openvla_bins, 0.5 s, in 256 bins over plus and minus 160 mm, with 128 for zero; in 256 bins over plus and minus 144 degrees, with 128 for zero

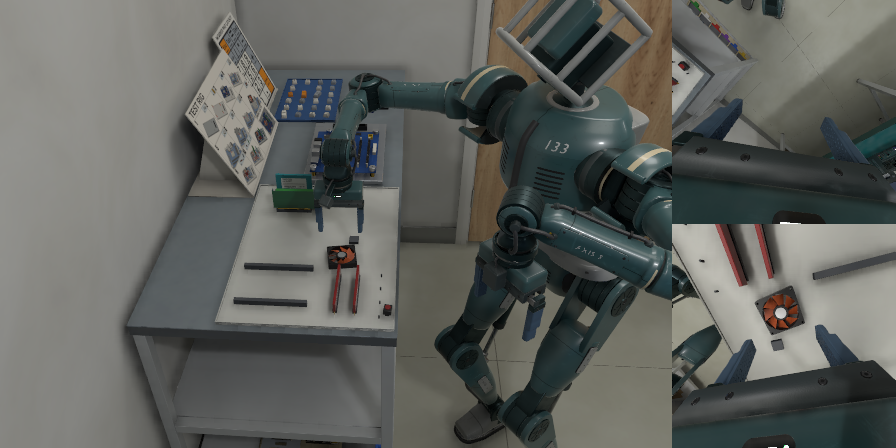R 11 5 1569, 5 78 62, -99 -2 10, 84. L 283 145 1097, 4 79 62, 50 52 -70, 110. Base. Camera 1916, -4 -79 -62

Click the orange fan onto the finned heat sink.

130 157 136 128 123 124 195 128 128 128 128 128 128 255 128 128 128
